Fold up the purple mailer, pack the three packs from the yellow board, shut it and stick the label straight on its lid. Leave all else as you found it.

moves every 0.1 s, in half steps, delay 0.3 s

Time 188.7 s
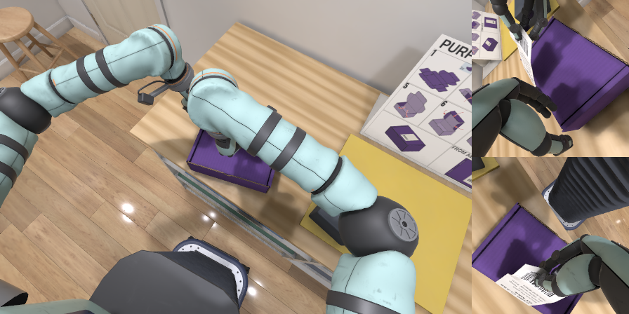C568 R500618311533570563472571435000t516536604i522543606m503545605e545579254 L474626332478596516406474522037t513485604i517436606m504436605e395592309

hold
hold
R499518489499502496500t501518492i496488494 L531500487497500501500
R496540480499502491500 L563504480493498502500
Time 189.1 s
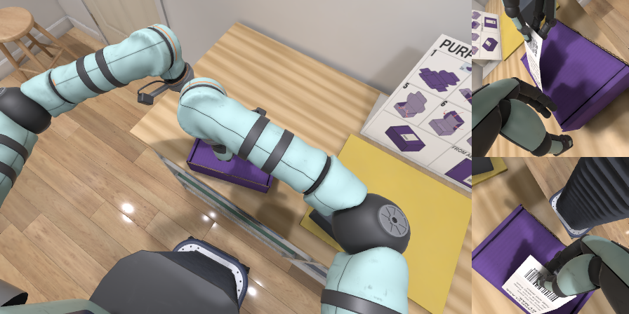C568 R499620310533569564481571432000t515537604i519544606m504544604e543579255 L474626332478596516406474522037t513485604i517436606m504436605e395592309

R495548475e493536496 L574504479491498503500
R495546475e497542491 L572506477489498503500
R497544478e499538491 L565508479491498501500
R495538484e496532492 L556512482494498500500
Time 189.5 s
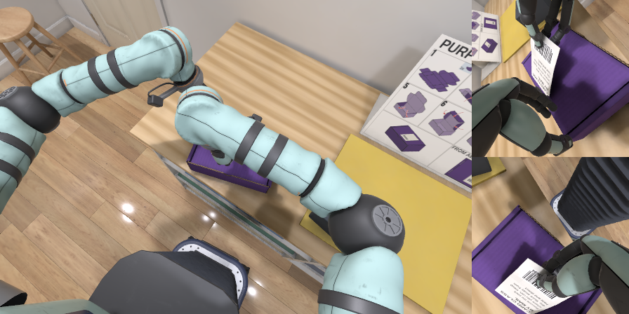C568 R499625308536569563483571432000t515536604i519543605m504545605e543581255 L481627330477596513406474522037t513485604i517436606m504436605e402593310

R497520491e497522495 L536528486
R499504496 L515536492498500499500
L503530497
L501516498
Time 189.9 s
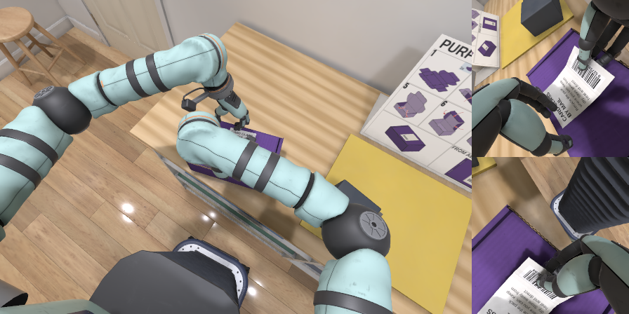C568 R498635304536569563483571432000t514536604i519544605m504545605e542589253 L495630326474597505406474523037t513485604i517436606m504436605e417593310

L499510497
L499508497
Ri498486494 L499508497
hold
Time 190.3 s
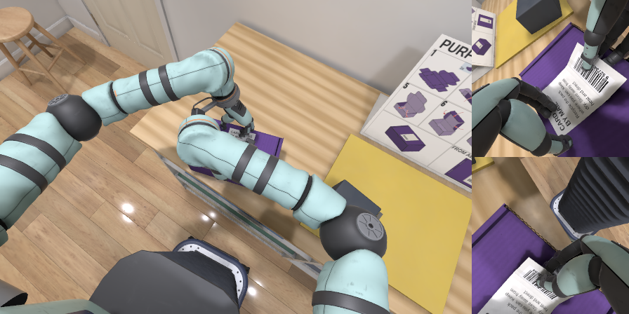C568 R497636303536569563483571432000t514536604i519544605m504544605e542590253 L497637325474597504406474523036t513485604i517436606m504436605e419597308

Li501498500
Ri502485493 Lm500497500
Li501497500
Li501496500
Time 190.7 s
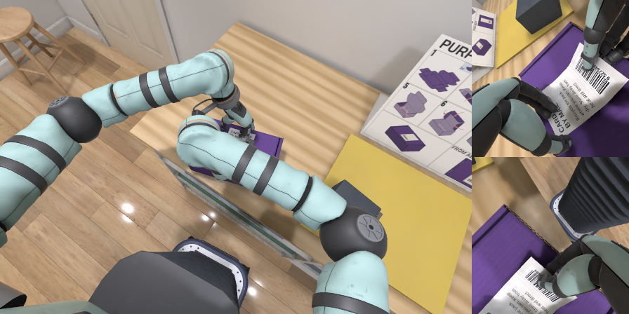C568 R497636303536569563483571432000t512536604i514544605m504544604e542590253 L498637325475597504406475523035t513485604i517438605m504438605e419597308

Rt500509497i498492497m500498499 Lm499497501
Rt498500500i496500500m500501500
Rt498500500i496501500 Li500497501
Rt499499500i498502500m500502500 Li500496501
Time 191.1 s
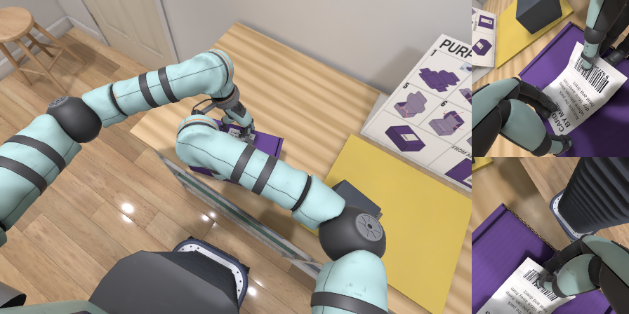C568 R497636303536569563483571432000t515536604i520543605m504543604e542590253 L498637325476597504406475523036t513485605i518437605m504437604e419597308

Rt500498500i499503500m500502500 Lm500496502
Rt500497500i499503500m500503500
Rt500493499i499508499m500507500
Rt500494500i501509499 Li500495501m500496502
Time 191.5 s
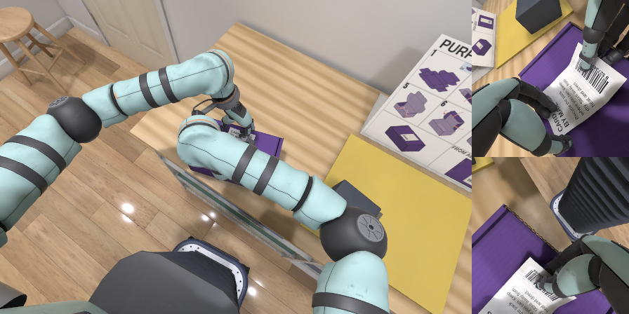C568 R498636303536569563483571432000t513534605i516545606m504545605e542590253 L498637325475597504406475523035t513485605i518437605m503437604e419597308

Rt500495500i501508499
Ri501506500m500501501 Lm500495502
R497492491i502504500 Li500494501
R495486482t500499500
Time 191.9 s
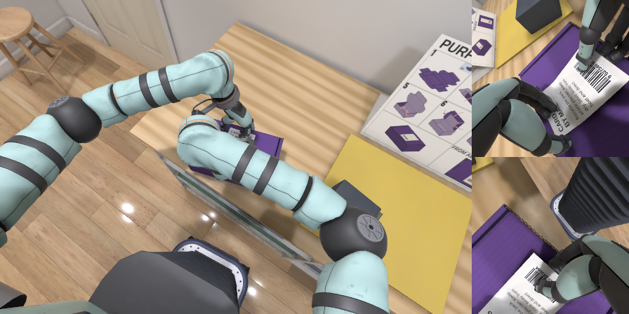C568 R498636303536568563483571432009t513529604i515551605m504551605e542590253 L498637325475597504406475523035t513485605i518437605m503437605e419597308

R493486468498500499500
R492492458i501501501
R495500450i500497501
R495506437
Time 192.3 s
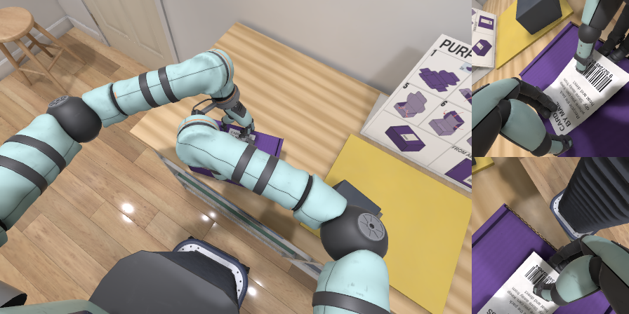C568 R497635303536568563483572432014t513527604i517554605m504552605e543589253 L498637325476597504406475524036t513485604i518437605m504437605e419597308

R499516445501494504500 Lm500495502
R499526470501482511500i500498500
R500532487501474515500e525568460 L498508499506500502500
R501536492501470517500 L497506497517504499500
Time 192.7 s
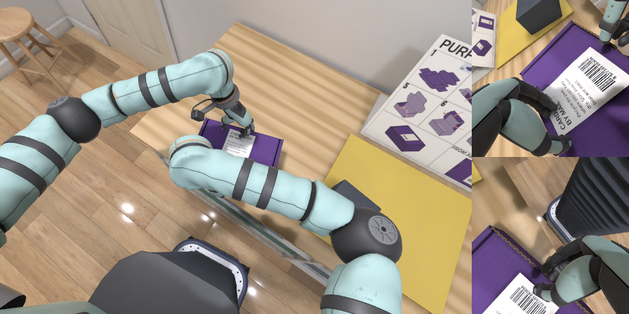C568 R495635291537568563484571432014t513527604i518554606m504552605e546587252 L498637325476597504406475524036t513485605i518436606m503436605e419597308

R505538497502470513500 L497506497524506497500m499495501
R508540507501470509500 L497506497527506496500i499495500
R508532509501478504500 L493508489520504498500
R503514505 L488510479m500499500
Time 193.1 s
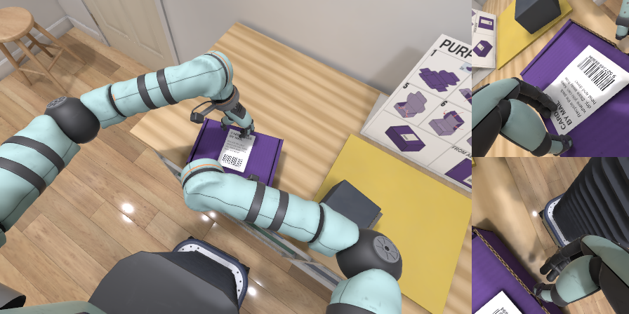C568 R495643287517571569488571430013t513527604i518552606m504552605e552600244 L498637324477597510406475523037t513485604i518436606m504436606e417598308

L485510468499500502500
R500498500t500497501 L484510459495500503500m501501500e489514494
L484508457494500505500m501502499e491514495
Rt500496501 L485508455494500505500
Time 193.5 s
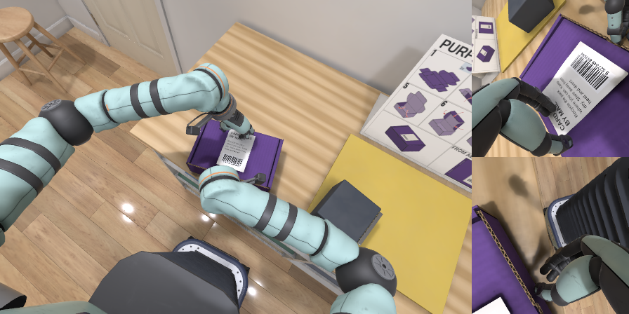C568 R495649288503571571496571429011t513528604i518552606m504552605e553608238 L497637323481595524406475523039t513485604i516436605m503432606e413599308

L483508455494500505500m500502499
Rt500496501 L483508455494500505500i502495501m500502500
Rt500495501 L485508455494500505500i503496501
L484508457m500501500
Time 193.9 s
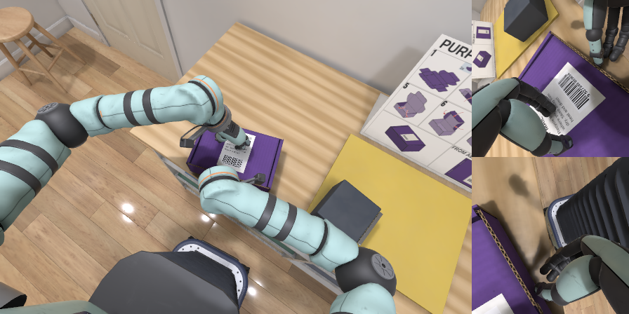C568 R495649288503571571496571430011t513528604i518552606m504552605e553608238 L494637314480596521406476523038t513485604i515436605m504434606e410601307

L486508466497500503500i503496501
Rt500494501 L492506481i504495501
L496506492499500504500
hold
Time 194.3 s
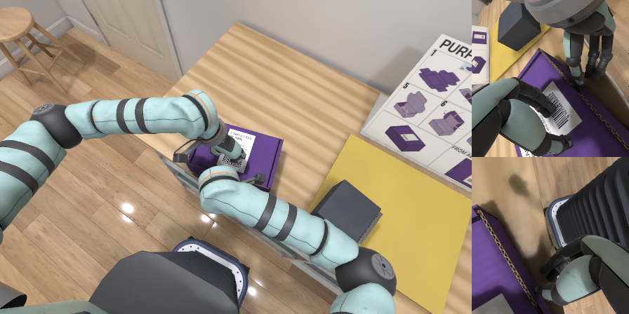C568 R495649288503571571496571430011t512528604i518552606m504552605e553608238 L491638305479596518406475523037t513485604i516436605m504436605e407602307

Rt501493502
R507490492 L492496499
R519478474 L483474501
R531466462 L471460505
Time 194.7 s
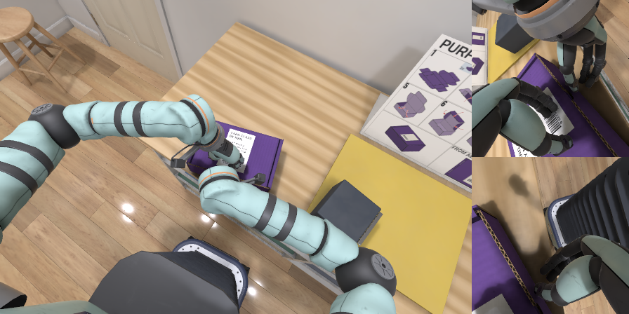C568 R495649288503571571496571429012t512528604i518552606m504552605e553608238 L490638303478596516406475523036t513485604i519437605m504436605e407602307

R542458459t500501500e546476475 L457456509i498502500
R552454462t499504499 L440462510i498504499
R560450464 L426468514i498504499
R563448468 L419474518e424482488
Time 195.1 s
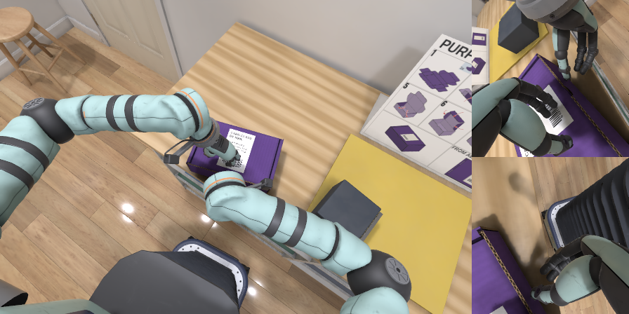C568 R499646283503570571496571430018t513522606i518552606m504552605e559605236 L487633304478596516406475523039t513485604i520432606m504436605e404598308

R565446468t500502499 L416474519e421480483
R567446469 L414474519e421474479
R567446467 L414474519
R550458474 L434480515
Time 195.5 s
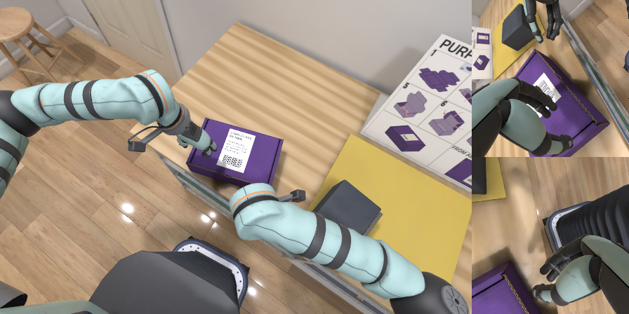C568 R512635276503570571496571430014t512525605i518552606m504552605e571597228 L471626307478596517406475523037t513485604i518436605m504436605e389593308

R523480486 L469490505
L493496502
hold
hold
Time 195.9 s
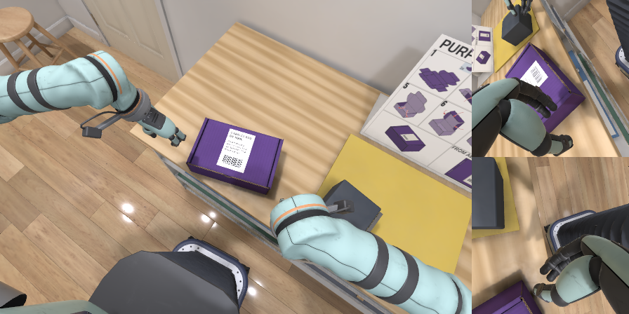C568 R525625269503570571496571430013t513526604i518552606m504552605e581587216 L454622311478596517406475523037t513485604i518436605m504436605e372586302

R499496497
hold
L497496495
hold
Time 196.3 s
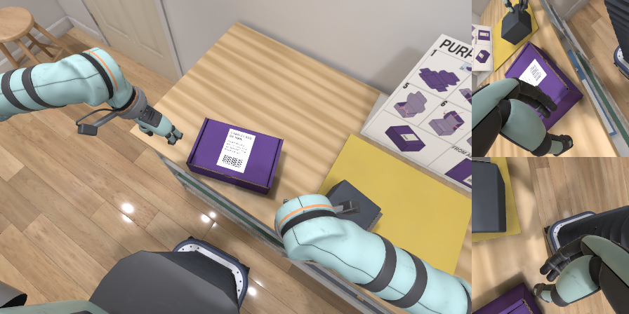C568 R526625269504571571496571430013t513526604i518552606m504552605e581586216 L454621312478596516406474523037t513485604i518436605m504436605e371586302

hold
hold
R503488497t500494500i500506500m499506500 L496488499t500506500i500494500m500494500
R506478495t500489500i500511500m499511500 L494478498t500512500i500489500m500489500
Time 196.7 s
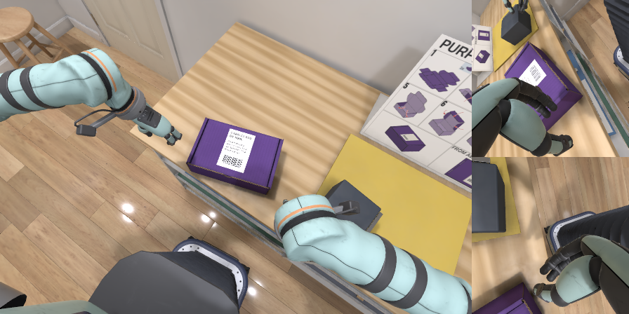C568 R526624269504571571496571430013t513526604i518552606m504552605e581586216 L453621312477596517406474523037t513485604i518436605m504436605e371586302

R506474495t500484500i500516500m500516500 L494474498t500516500i500484500m500484500
R508474496t500482500i500518500m500517500 L492474499t500518500i500485501m500482500
R508476496t500481500i500519500m500519500 L491474501
R506478495t500481500i500519500m500519500 L494476500i500494499
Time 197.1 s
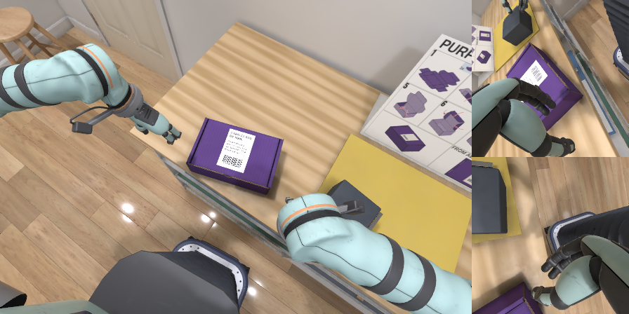C568 R527622269504571571496571430026t513520604i518559606m503559606e582584216 L453619312477596517406474523051t513492605i518429605m504429605e371584302

R503484497t500486499 L496484499
Rt500492499
hold
hold
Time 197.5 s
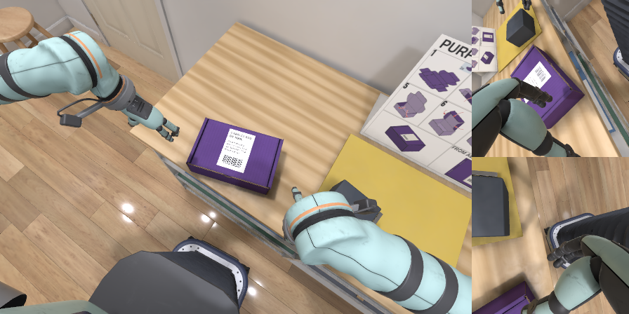C568 R528617269504571571496571430072t512497605i518583606m503582606e583580215 L451614312478596517406474523079t513507604i518416606m503414605e369580302

hold
hold
hold
hold
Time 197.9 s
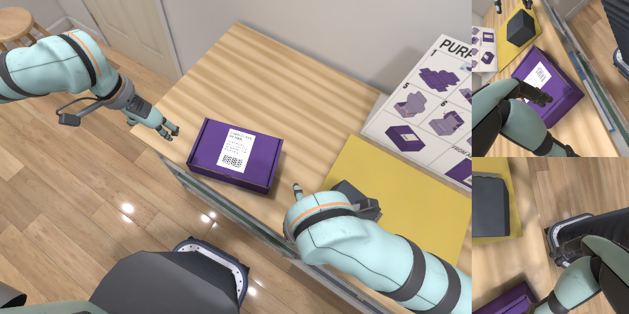C568 R528617269504571571496571430080t512493604i518586605m503586606e583579215 L451614312477596516406474523079t513507604i518417606m503414605e369580302

hold
hold
hold
hold
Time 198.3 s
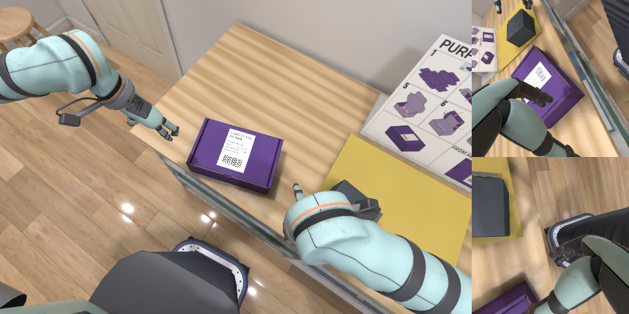C568 R528617269504571571496571430080t512493604i518586605m503586606e583579215 L451614312477596516406474523079t513507604i518417606m503414605e369580302

done
